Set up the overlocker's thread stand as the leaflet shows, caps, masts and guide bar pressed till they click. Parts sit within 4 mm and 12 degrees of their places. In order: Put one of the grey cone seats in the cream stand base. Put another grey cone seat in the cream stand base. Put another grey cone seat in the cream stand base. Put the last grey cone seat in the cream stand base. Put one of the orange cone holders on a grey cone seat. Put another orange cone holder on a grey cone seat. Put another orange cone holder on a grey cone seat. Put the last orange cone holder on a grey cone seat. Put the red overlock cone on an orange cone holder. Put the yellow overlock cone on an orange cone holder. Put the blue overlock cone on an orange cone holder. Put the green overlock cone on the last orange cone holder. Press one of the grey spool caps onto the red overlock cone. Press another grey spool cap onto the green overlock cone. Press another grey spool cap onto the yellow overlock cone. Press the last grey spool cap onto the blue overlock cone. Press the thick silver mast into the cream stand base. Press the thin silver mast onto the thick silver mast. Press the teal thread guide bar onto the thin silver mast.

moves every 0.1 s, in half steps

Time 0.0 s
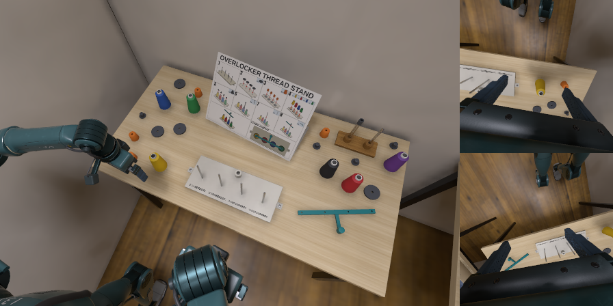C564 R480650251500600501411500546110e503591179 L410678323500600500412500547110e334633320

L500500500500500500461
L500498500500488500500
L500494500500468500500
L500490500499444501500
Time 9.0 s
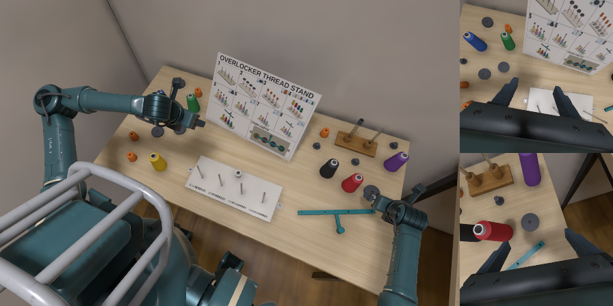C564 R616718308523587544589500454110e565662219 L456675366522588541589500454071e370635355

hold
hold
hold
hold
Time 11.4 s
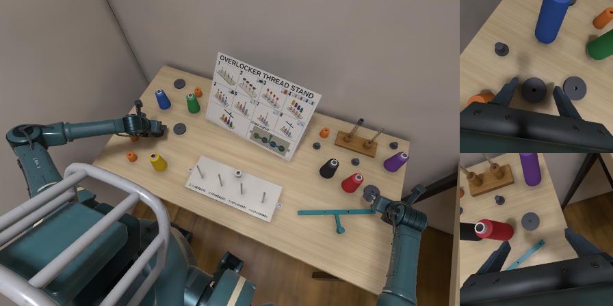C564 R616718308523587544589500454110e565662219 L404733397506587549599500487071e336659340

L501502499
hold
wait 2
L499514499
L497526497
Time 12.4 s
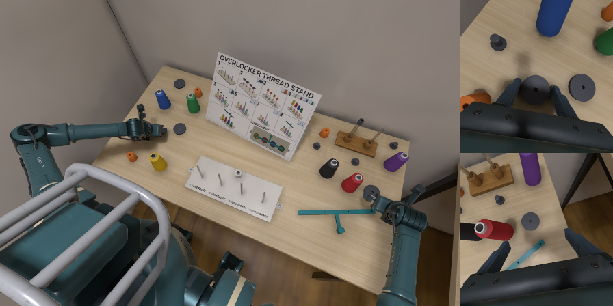C564 R616718308523587544589500454110e565662219 L404739397506587549599500487058e338660341

L500502500500500500460
L500502500500500500490
L500502500500500500490
L500502500500500500490
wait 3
L503474497500502500500
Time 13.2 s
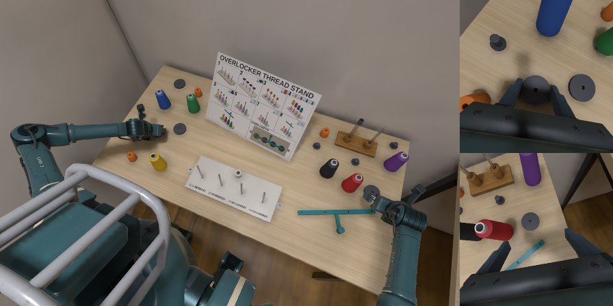C564 R616718308523587544589500454110e565662219 L404739397506587549599500487056e338660341

L510448490500504500500
L529426473500508500500
L547428450500510500500
L563434435500512500500
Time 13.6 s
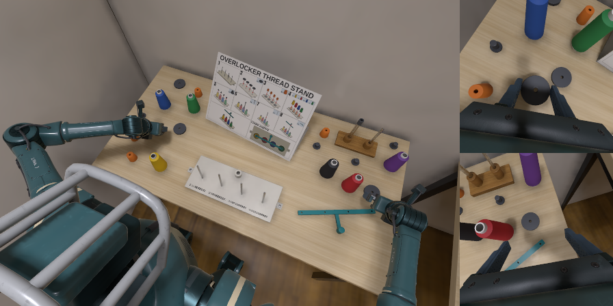C564 R616718308523587544589500454110e565662219 L411725389510587549598500481056e336657340

L570446428500514500500
L573454426500514500500e530486526
L574458424499512499500e542484532
L574460421499512499500
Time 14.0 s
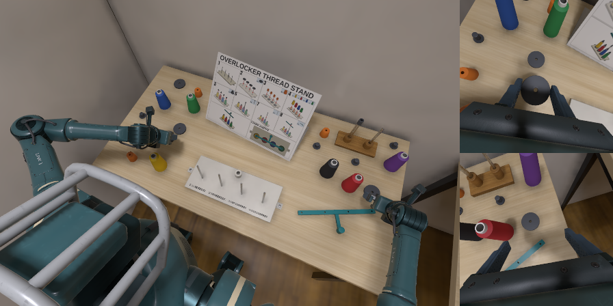C564 R616718308523587544589500454110e565662219 L426715373515587548596500472056e342654345

L574460421500512500500
L573460423499512501500
L574458424500512500500e581480539
L574458421500514500500e594474535
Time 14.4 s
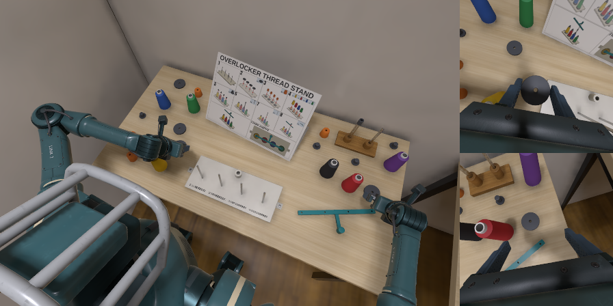C564 R616718308523587544589500454110e565662219 L441706357519586547593500463056e357652353

L574460421500514500500e598474531
L571462424499512499500e597476524
L567468431499512499500
L551486446500510500500
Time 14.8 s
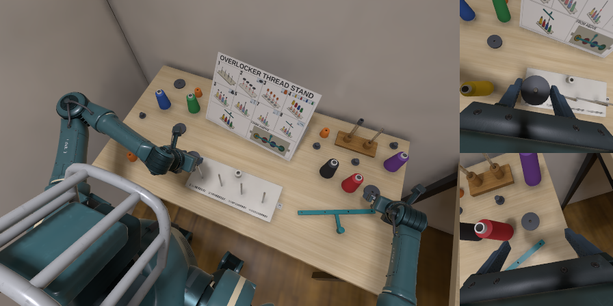C564 R616718308523587544589500454110e565662219 L455699342523587545589500455056e377647358

L533506466
L516514482500502500500
L506512495
hold
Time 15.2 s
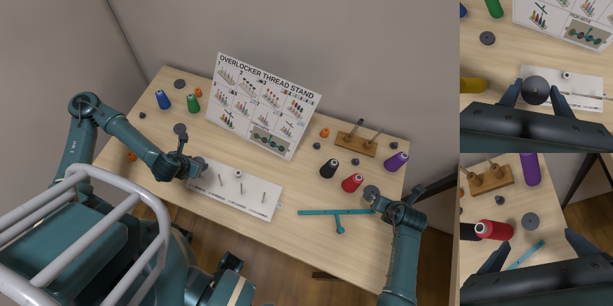C564 R616718308523587544589500454110e565662219 L458701339523587544589500454056e385647359

L500504500
L500502500
hold
hold
L497502503
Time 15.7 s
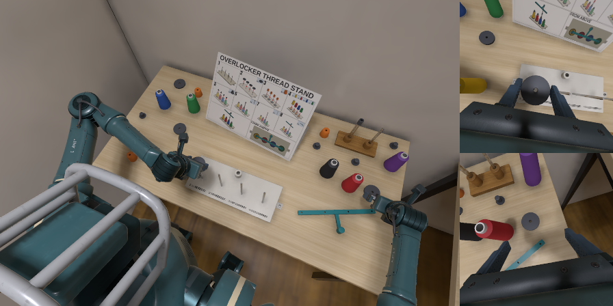C564 R616718308523587544589500454110e565662219 L458702339523587544589500454056e385648359

L496506504
L494516503
L497526500
L500538500
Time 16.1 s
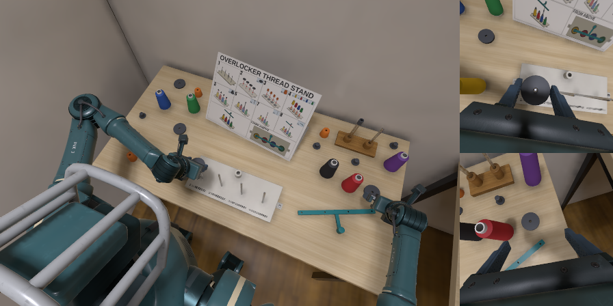C564 R616718308523587544589500454110e565662219 L457705339523587544589500454056e384650359

L500552500
Re500502500 L500572500e503536500
L500592500e507548499
L500598500e506556497
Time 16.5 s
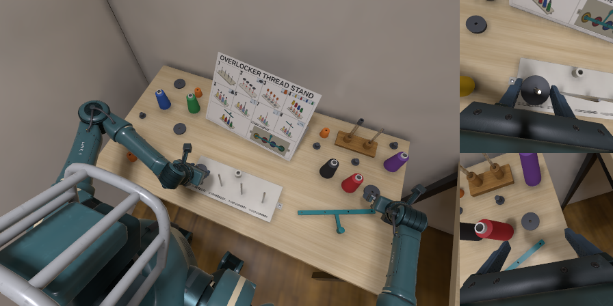C564 R616718308523587544589500454110e565662219 L458722339523587544589500454056e385657359

L499594499e506556495
L499572499e506540495
L497550500
L500528500
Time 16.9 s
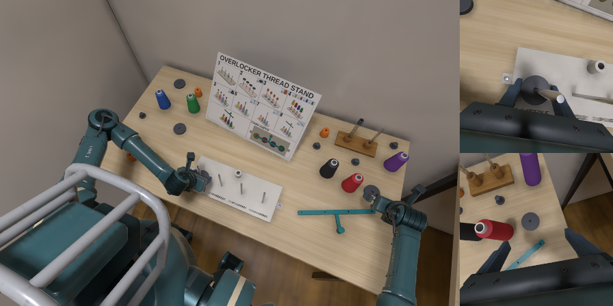C564 R616718308523587544589500454110e565662219 L458735339523587544589500454056e386667358

L500512500500500500511
L500502500
L500502500
hold
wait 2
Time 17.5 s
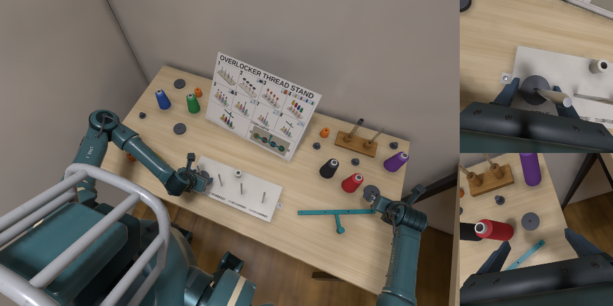C564 R616718308523587544589500454110e565662219 L458736339524587544589500454067e386668358

L500472500
L500440503
L504418524
L504418548500500500504e469440505
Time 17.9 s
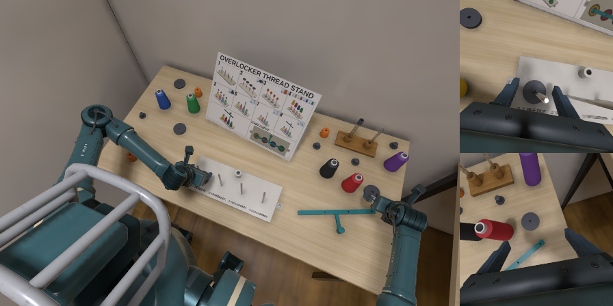C564 R616718308523587544589500454110e565662219 L458724342524587544589500454067e384662359

L501438579e453446500
L492466599499500501500e441466496
L466494604e425486488
L445512596e417496482
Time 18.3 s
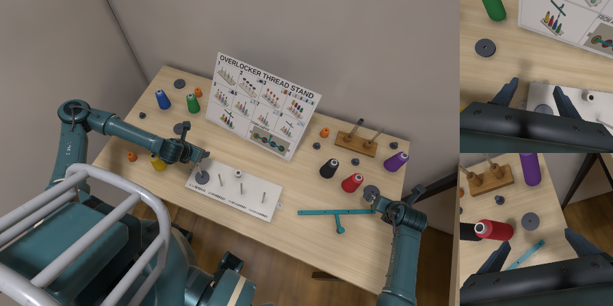C564 R616718308523587544589500454110e565662219 L454718362523587544589500454071e372654358

L427526589e410506475
L424534583e416506472
L427536586
L435534589
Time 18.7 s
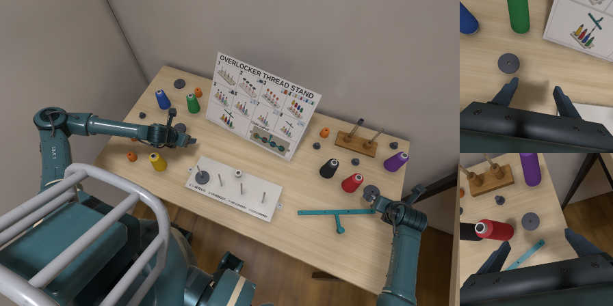C564 R616718308523587544589500454110e565662219 L439725380523587544589500454071e355655352

L445530593
L452528592
L467526573
L479526548
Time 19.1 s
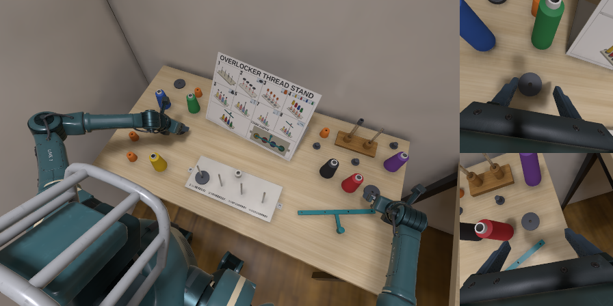C564 R616718308523587544589500454110e565662219 L431730396523587544589500454071e350657350

L491520522
L497512508
L500504500
L501502499
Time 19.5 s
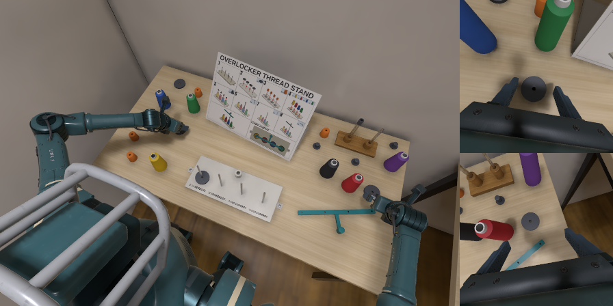C564 R616718308523587544589500454110e565662219 L430733399523587544589500454071e351658350

hold
hold
hold
L499514501
L497526503501500501500e510506505
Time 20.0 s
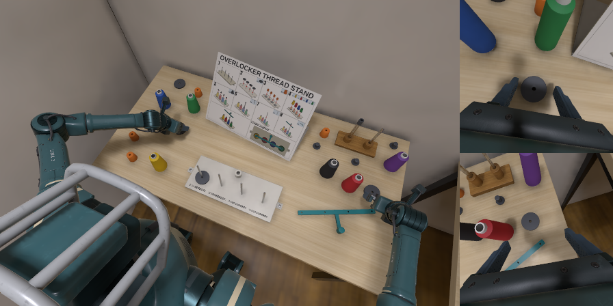C564 R616718308523587544589500454110e565662219 L429735399523587544589500454071e351659350

L497530503e510506505
L500522503500500500460e506502503
L501514499500500500460e504506502
L500506500500500500460e500502500
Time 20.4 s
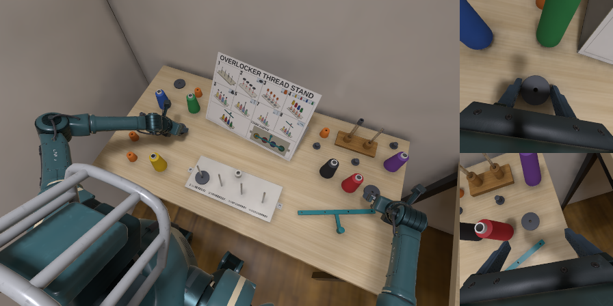C564 R616718308523587544589500454110e565662219 L429739399523587544589501454058e353660351

L500502500500500500460
L500502500500500500490
L500502500500500500490
L500502500500500500490
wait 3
L504478496
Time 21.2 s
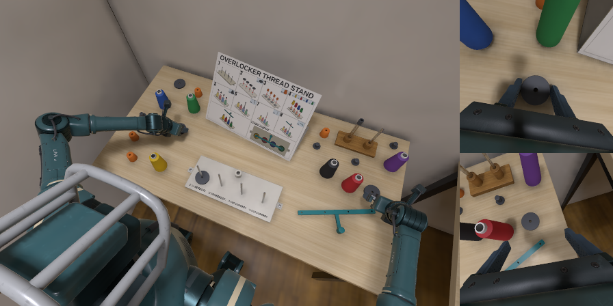C564 R616718308523587544589500454110e565662219 L429739399523587545589501454057e353660351

L516456488
L540444470
L562450452
L575454443e545482521
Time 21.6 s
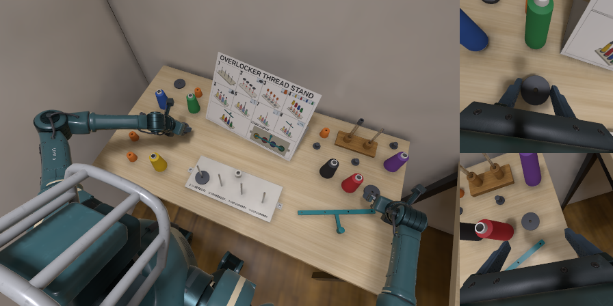C564 R616718308523587544589500454110e565662219 L437730393523587545589501454057e355657352

L578458440499500499500
L575460437
L574460436
L571458430
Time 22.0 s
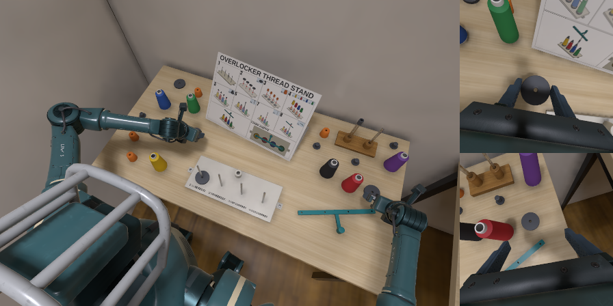C564 R616718308523587544589500454110e565662219 L452721380523587544589500454057e366654356

L567458425e566478515
L559458422
L553456417
L546458412
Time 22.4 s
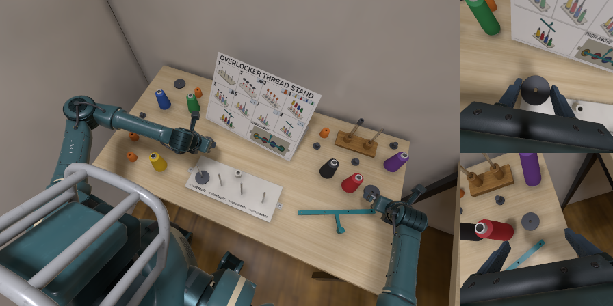C564 R616718308523587544589500454110e565662219 L465712364523587544589500454057e380651359

L541458412
L535460409
L534460408e575472492
L531462410
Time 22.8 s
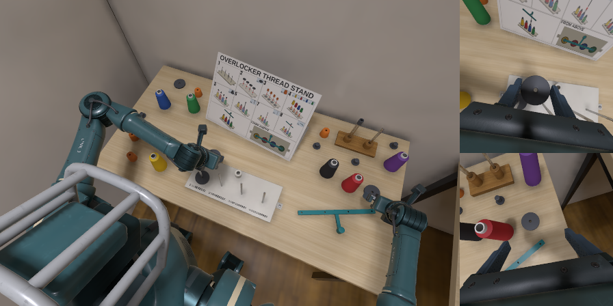C564 R616718308523587544589500454110e565662219 L472703345523587544589500454057e395646359

L528468416
L520488437
L514508459
L508516482
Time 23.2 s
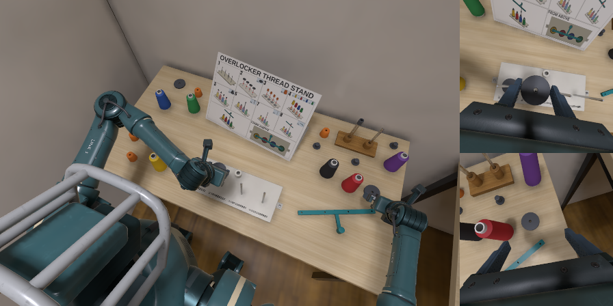C564 R616718308523587544589500454110e565662219 L477700332523587544589500454057e407644356

L503512494
L500506500
hold
hold
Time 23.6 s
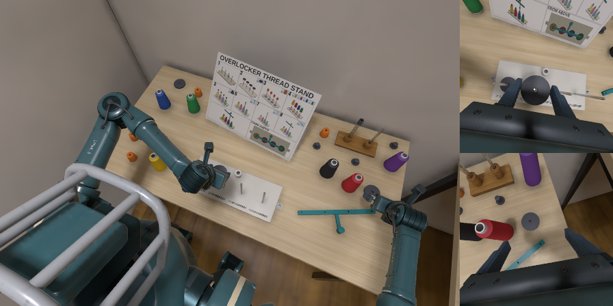C564 R616718308523587544589500454110e565662219 L477702330523587544589500454057e408645356

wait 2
L499502501
L499506501
L499516501
L500526500
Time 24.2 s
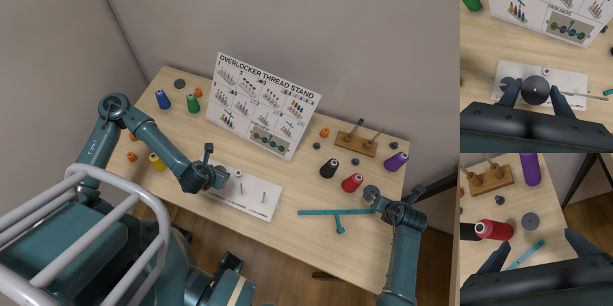C564 R616718308523587544589500454110e565662219 L477704331523587544589500454057e408646356

L500542500
L500558500
L500578500
L500592500e509548497
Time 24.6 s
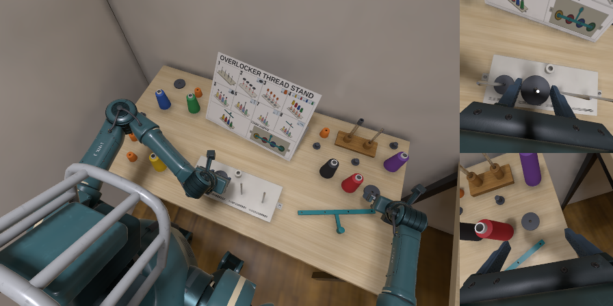C564 R616718308523587544589500454110e565662219 L477718331523587544589500454057e409653356

L499594501501500499500e506550497
L500586500e504550496
L500570500e506540495
L500546500
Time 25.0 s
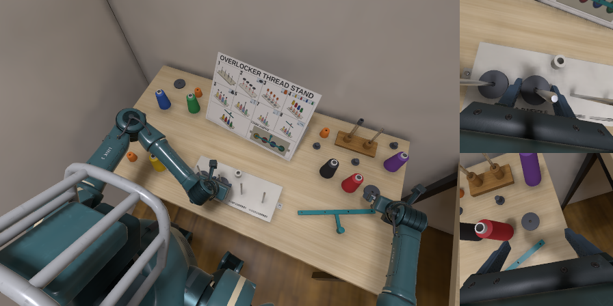C564 R616718308523587544589500454110e565662219 L477734331523587544589500454057e411663355

L500526500
L500510500500500500510
hold
hold
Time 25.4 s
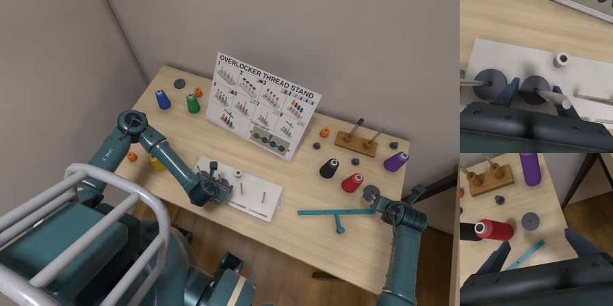C564 R616718308523587544589500454110e565662219 L477736331523587544589500454067e411665355

L499500499
hold
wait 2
R489498488500484500461 L500474500
R477498475500470500500 L501442501
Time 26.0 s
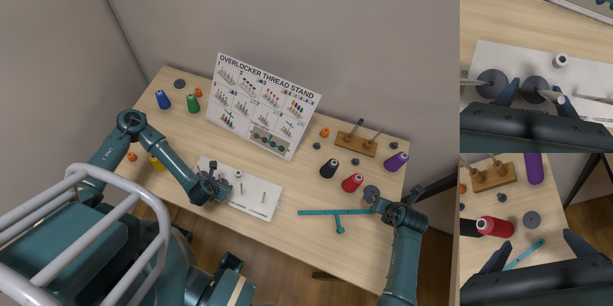C564 R614718306520587546592500460100e565662218 L477733331523587544589500454067e411664355

R471506467500462500500 L501412507
R470518465500460500500 L501402516
R470524465500460500500 L500408544e464436512
R468526464500460500500 L495420568
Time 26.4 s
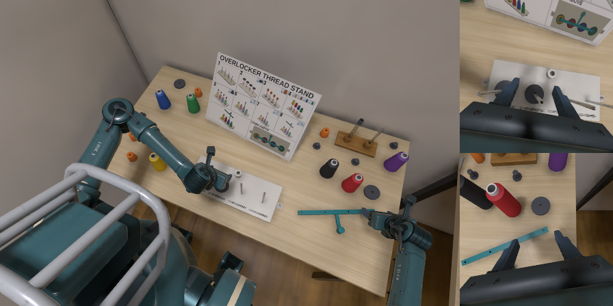C564 R608721299507587550599499487071e564661211 L477714337523586544589500454067e406653357

R470526465500460503500 L474428571
R470530468500460503500 L449432559499500501500
R475532471500462500500 L429430545
R481532477500466500500 L421430530
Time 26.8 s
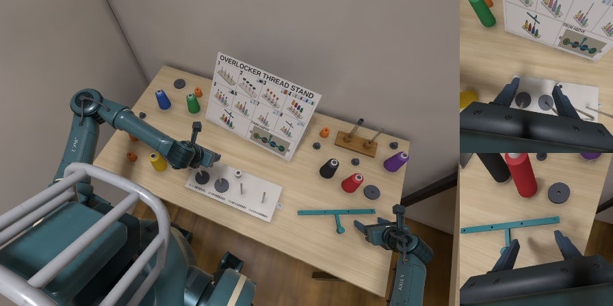C564 R603727293494586550599500512071e563661207 L468701348523587544589500453067e389644359

R489520488500478500500 L419434522500500500500
L423442518e404472483
R500500500 L436464514e423482482
L454484510
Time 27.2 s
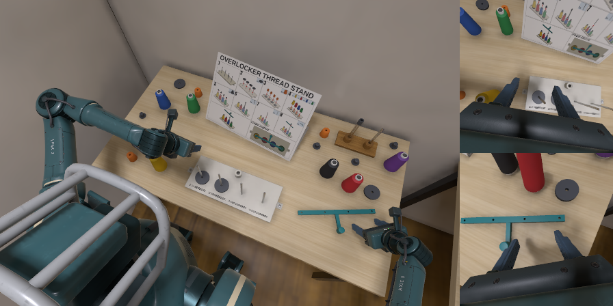C564 R602729292489586549598500521071e563662208 L451689352524587544588500453067e369639356

L476496506
L491500503
hold
hold
B504500500
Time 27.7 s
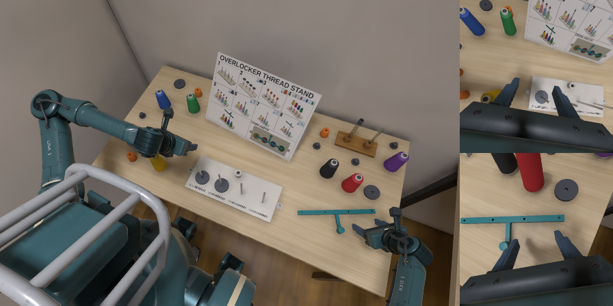C564 R602729292489586549598500521071e563662208 L449689352523587544588500453067e366639355

B516500500
B532500500
B545501500
B550501501
